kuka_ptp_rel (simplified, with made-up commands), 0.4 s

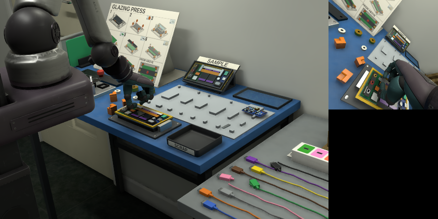R joints -45 54 -19 130 8 -33 23, 408 134 31, -2 -4 -100, 99 10 -2, 5, tips 17 32 106, 18 60 107, 6 43 70, -10 40 63, -21 39 57. Torso joints 762. Base. Camera -308 -952 617, 54 73 -42, 78 -63 -8

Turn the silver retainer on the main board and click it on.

GRIP(0.3)
SET_thumb({thumb_x 0.0, thumb_y 1.2, thumb_z 0.0})
SET_index({index_x 0.5, index_y -5.4, index_z 0.3})
